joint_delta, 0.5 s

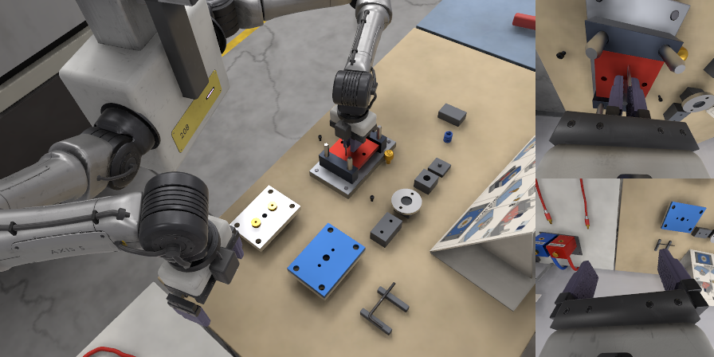R joints -5 125 20 109 127 -90 27, 387 -409 370, 0 0 -100, 0 100 0, 94. L joints 87 38 -96 122 84 -84 -24, 415 120 75, 0 0 -100, 95 -32 0, 10. Torso joints 305. Base. Camera 650 -594 967, -35 49 -80, 90 40 -15

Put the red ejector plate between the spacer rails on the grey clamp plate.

L482498490495477511500497 B500500500
